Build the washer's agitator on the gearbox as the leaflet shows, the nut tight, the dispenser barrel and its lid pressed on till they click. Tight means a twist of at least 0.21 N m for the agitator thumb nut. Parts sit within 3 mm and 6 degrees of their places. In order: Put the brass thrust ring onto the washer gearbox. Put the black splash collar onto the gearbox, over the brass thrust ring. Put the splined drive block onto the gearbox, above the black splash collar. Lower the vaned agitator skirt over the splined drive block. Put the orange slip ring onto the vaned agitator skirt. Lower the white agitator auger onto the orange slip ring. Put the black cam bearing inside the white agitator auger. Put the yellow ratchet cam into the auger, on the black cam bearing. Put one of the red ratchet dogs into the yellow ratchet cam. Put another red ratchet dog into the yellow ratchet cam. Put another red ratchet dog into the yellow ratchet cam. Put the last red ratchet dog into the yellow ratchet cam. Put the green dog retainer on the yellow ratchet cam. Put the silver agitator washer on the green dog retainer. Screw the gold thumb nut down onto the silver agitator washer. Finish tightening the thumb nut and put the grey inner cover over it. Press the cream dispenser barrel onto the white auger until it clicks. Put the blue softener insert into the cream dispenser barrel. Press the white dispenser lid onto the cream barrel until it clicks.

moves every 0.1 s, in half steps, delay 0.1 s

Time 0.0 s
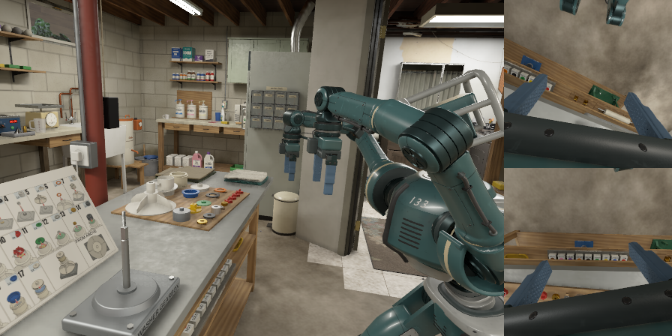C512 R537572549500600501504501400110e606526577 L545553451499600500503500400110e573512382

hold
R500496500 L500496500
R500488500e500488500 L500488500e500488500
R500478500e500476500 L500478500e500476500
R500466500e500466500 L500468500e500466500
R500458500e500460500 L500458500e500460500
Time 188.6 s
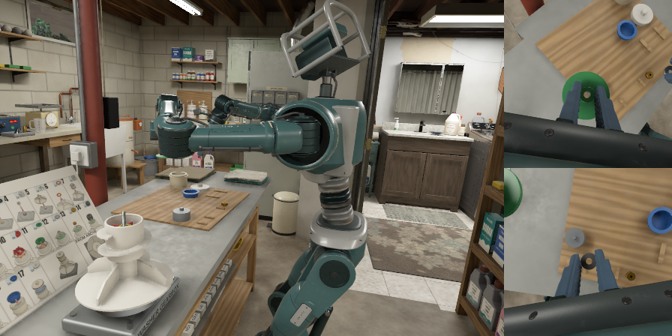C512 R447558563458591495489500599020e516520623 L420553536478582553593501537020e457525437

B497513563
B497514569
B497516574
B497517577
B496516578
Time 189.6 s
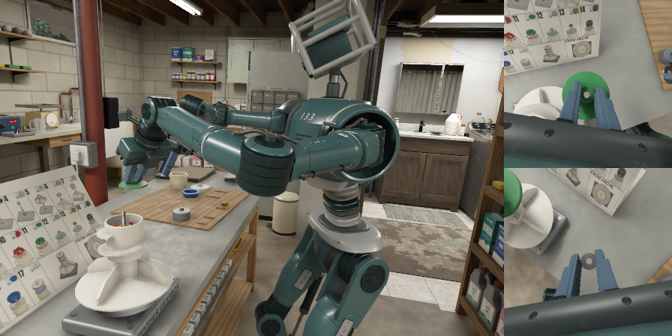C512 R437558473467591473437500577020e463520564 L429553436453582534558500581020e511525375

B498511553
L500500500498500499500 B498509544
B499507534
B499505523
B500503512
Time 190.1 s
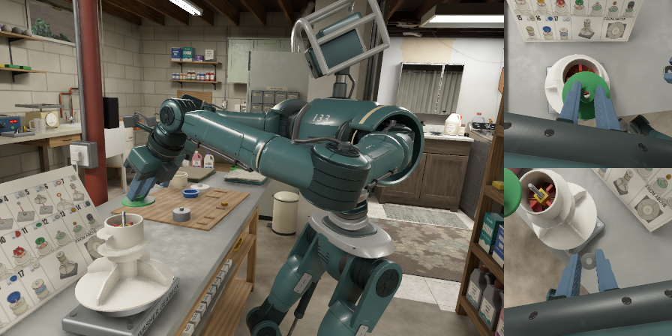C512 R442558453471591469427500568020e455520544 L439553415449582527547500588020e531525364

hold
hold
hold
hold
hold
L480504508
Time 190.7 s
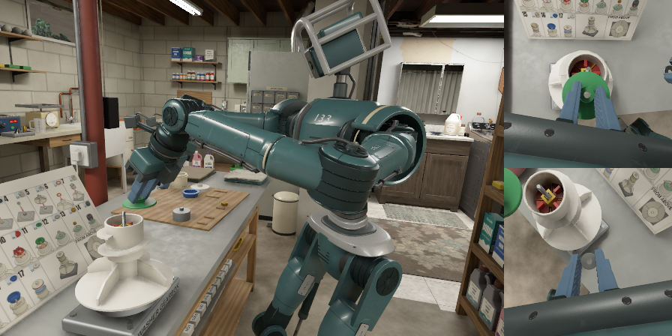C512 R442558452471591469427500568020e455520543 L439553414449582526547500588020e532525364

L463510517
L456514523
L456512521
L469510514501498503500
L486512506
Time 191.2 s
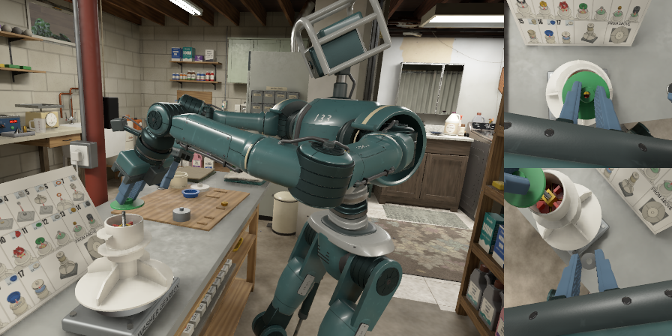C512 R442558452471591469427500568020e455520543 L430556419450582527547500588020e523525371

L496512503
L499512502
L499514502
L500512500
L501512498
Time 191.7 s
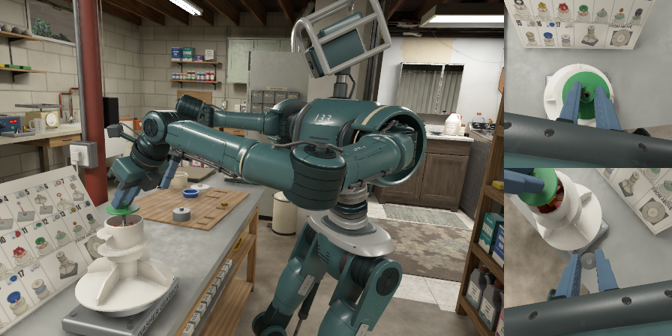C512 R442558452471591469427500568020e455520543 L428559420449582526546500589020e523527371

L501510498
L500512500
L499514497
hold
L501502498
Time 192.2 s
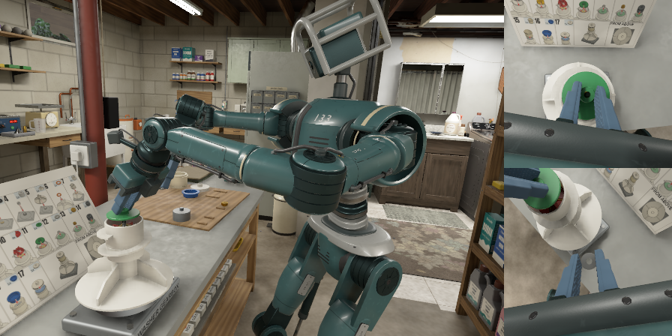C512 R442558452471591469427500568020e455520543 L428562420449582527546500589020e523528371

hold
hold
L501508498
L501518498
L501522498
L501522498
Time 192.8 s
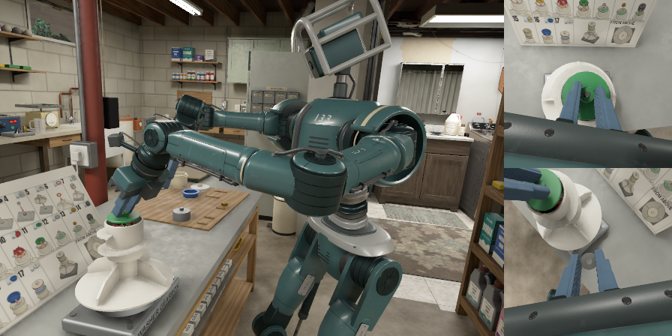C512 R442558452471591469427500568020e455520543 L429565420449581527546500589020e524530371

L501522498
L501520498
L501512498
hold
L501506498499500497500
